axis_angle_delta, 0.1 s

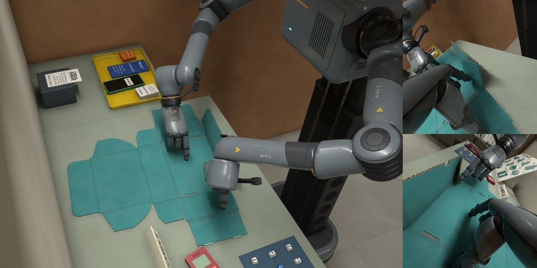R 473 -72 15, 1 2 -100, 20 98 2, 68, tips 17 -13 121, 28 100 125, 6 43 75, -13 40 67. L 436 142 28, -5 -1 -100, 29 96 -2, 71, tips 16 13 122, 29 -105 124, 6 -44 75, -13 -40 67. Base. Camera 837 774 979, -33 -63 -70, -91 42 5

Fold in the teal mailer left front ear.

right position: -0.3 -0.3 -1.6; rotation: -0.89 0.42 -0.19 1.2; gripper: 5.3; thumb: 0.2 0.5 0.1; index: -0.1 -1.0 0.2; middle: 0.0 -0.1 0.0; ring: 0.0 0.0 0.1
left position: 1.7 1.7 2.2; rotation: -0.46 -0.03 0.89 4.5; gripper: 7.1; thumb: 0.0 0.0 0.0; index: 0.0 -0.3 -0.1; middle: 0.0 0.0 0.1; ring: 0.0 0.0 0.0
base: 0.0 0.0 0.0
